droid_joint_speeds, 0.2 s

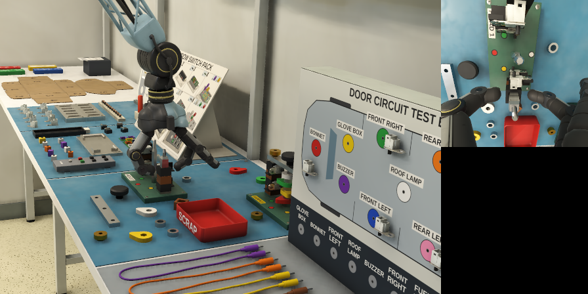R joints -7 27 -6 117 4 32 7, 648 25 67, 7 0 -100, 99 -14 7, 48, tips 0 -37 158, 30 124 157, 0 34 160, -30 120 161. Torso joints 449. Base. Camera -37 -1268 564, 52 80 -28, 84 -54 4

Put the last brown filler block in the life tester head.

[0.00, -0.07, -0.01, -0.01, -0.01, 0.08, 0.00, 0.68, 0.000, 0.000, 0.000, 0.000, 0.000, 0.000, 0.000, 0.000, 0.000, 0.000, -0.005, 0.005, 0.000, 0.000, 0.000, 0.00]
